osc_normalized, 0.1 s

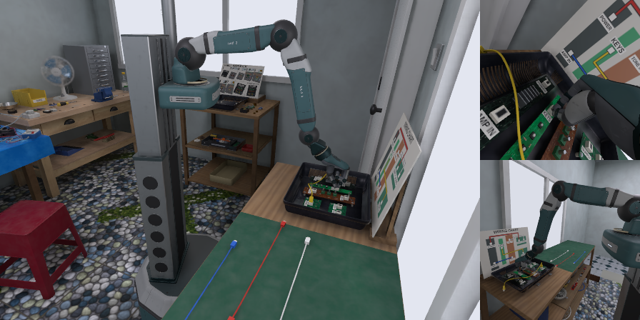R 642 -111 820, 8 -8 -99, 99 -13 9, 0, tips 13 42 122, 17 53 125, 7 45 62. Base. Camera 308 -1079 1358, -5 91 -42, 100 6 2

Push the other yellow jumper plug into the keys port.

[-0.003, 0.001, 0.007, 0.000, 0.000, 0.000, 0.99, 0.000, -0.011, 0.006, 0.000, 0.009, 0.008, 0.000, 0.000, 0.000, 0.000, 0.000, 0.000]
